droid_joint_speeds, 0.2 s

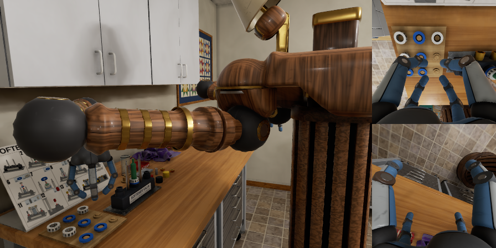R joints 15 101 82 117 76 92 -28, 247 -722 1133, 0 0 -100, 24 97 0, 195, tips 0 -110 179, 109 0 179, 0 109 179, -109 0 179. L joints 68 96 -88 119 -83 88 12, 578 340 1059, 0 -1 -100, 78 -63 0, 50, tips 0 35 178, 35 0 179, 0 -35 179, -34 0 179. Torso joints 319. Base. Camera -104 876 1411, 50 -85 -15, -87 -50 -3

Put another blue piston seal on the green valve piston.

[0.00, 0.00, 0.00, 0.00, 0.00, 0.00, 0.00, 0.00, 0.000, 0.000, 0.000, 0.000, 0.000, 0.000, 0.000, 0.000, 0.000, 0.000, 0.000, 0.000, 0.23, -0.15, -0.22, -0.09, -0.24, -0.11, -0.33, 0.74, 0.000, 0.000, 0.000, 0.000, 0.000, 0.000, 0.000, 0.000, 0.000, 0.000, 0.000, 0.000, 0.000, 0.000, 0.000, 0.00]
